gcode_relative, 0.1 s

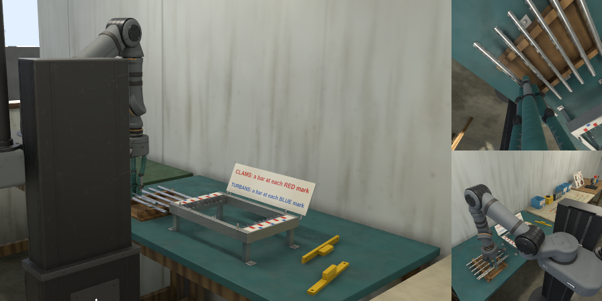R 251 -375 70, 0 0 -100, 0 -100 0, 19. Base. Camera -1214 573 580, 72 -67 -20, -68 -73 2

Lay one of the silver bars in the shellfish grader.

G91 G1 X-1.6 Y-0.1 Z10.0 A0.0 B0.0 C0.0 S9.5
